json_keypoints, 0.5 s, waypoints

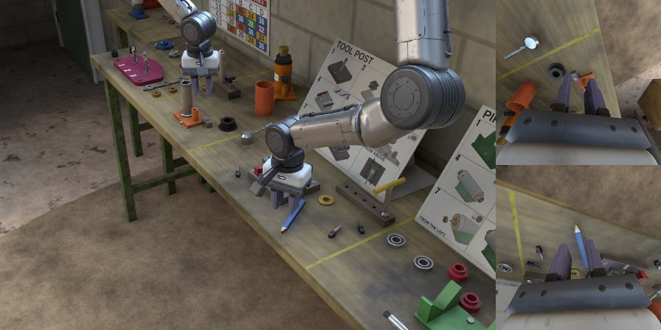R -100 -147 76, 0 0 -100, -44 90 0, 28. L -40 310 164, 1 0 -100, -79 61 0, 24. Base. Camera -717 -904 818, 47 69 -55, 82 -57 -1
{"right": {"points": [-99.4, -146.1, 196.0, -89.0, -168.0, 76.0, -110.1, -125.4, 75.9]}, "left": {"points": [-40.3, 309.9, 284.3, -57.2, 323.7, 164.3, -22.2, 296.9, 164.4]}, "base": [0.0, 0.0, 0.000]}

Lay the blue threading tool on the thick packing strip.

{"right": {"points": [-103.8, -149.1, 132.9, -92.7, -170.6, 13.0, -115.2, -128.8, 12.8]}}
